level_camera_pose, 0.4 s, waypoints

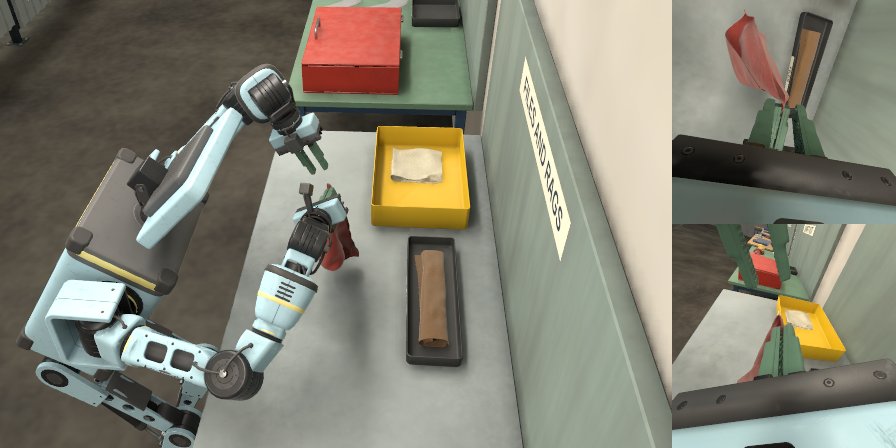R -38 958 1215, 21 16 96, 87 -47 -11, 2. L -65 904 1253, 46 89 -4, 88 -46 -11, 22. Base. Camera 1276, -2 65 76, 100 3 0
R491739554521516596587453489002 L484726563546589496588454489022 B500500500

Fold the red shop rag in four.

R490739550527524593587453486001 L482722567543590492585457470022
